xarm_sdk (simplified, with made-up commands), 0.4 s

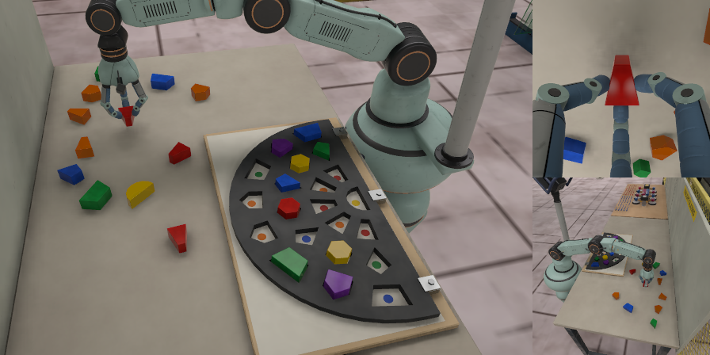R 680 -99 61, 0 0 -100, 90 -44 0, 27, tips 0 -21 146, 20 12 146, -18 10 147. Base. Camera 583 918 742, -19 -70 -69, -97 24 2
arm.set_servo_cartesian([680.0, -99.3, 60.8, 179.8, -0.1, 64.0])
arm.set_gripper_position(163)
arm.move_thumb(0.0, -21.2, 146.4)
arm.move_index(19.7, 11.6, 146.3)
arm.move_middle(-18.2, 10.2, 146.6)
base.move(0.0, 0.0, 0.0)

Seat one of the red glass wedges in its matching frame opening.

arm.set_servo_cartesian([679.9, -99.3, 64.0, 179.9, 0.0, 64.0])
arm.set_gripper_position(71)
arm.move_thumb(0.0, -12.2, 142.4)
arm.move_index(9.7, 4.6, 141.3)
arm.move_middle(-7.1, 4.2, 141.6)
base.move(0.0, 0.1, 0.0)
